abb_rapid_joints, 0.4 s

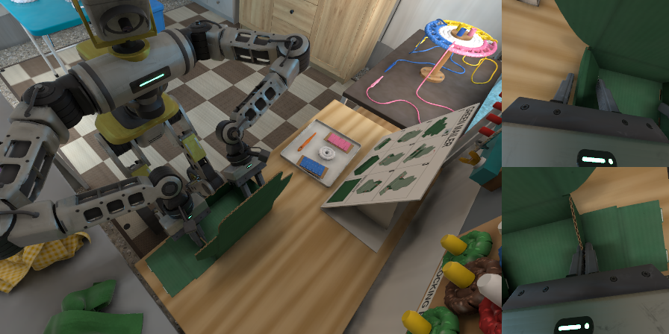R joints 88 45 -100 120 -123 76 -98, 451 -152 18, 44 -1 -90, -2 -100 0, 3. L joints 100 24 -113 116 49 -71 104, 474 49 37, 62 -5 -78, -3 -100 4, 42. Torso joints 270. Base. Camera 676 -243 687, -36 44 -82, 72 69 6
T_ROB_R: MoveAbsJ [88.3,45.1,-100.3,120.4,-123.0,76.3,-97.7], vmax, fine, tool0;
T_ROB_R: g_MoveTo 2.9;
T_ROB_L: MoveAbsJ [99.5,24.5,-113.0,116.1,48.6,-70.9,103.7], vmax, fine, tool0;
T_ROB_L: g_MoveTo 42.0;
Set_torso [269.7];
Set_base [0.0,0.0,0.0];

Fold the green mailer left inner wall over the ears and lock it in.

T_ROB_R: MoveAbsJ [87.0,44.5,-101.2,118.9,-123.7,75.1,-97.9], vmax, fine, tool0;
T_ROB_R: g_MoveTo 3.8;
T_ROB_L: MoveAbsJ [98.9,23.7,-114.6,116.2,45.9,-72.7,104.2], vmax, fine, tool0;
T_ROB_L: g_MoveTo 45.0;
Set_torso [268.7];
Set_base [-0.1,0.1,0.0];
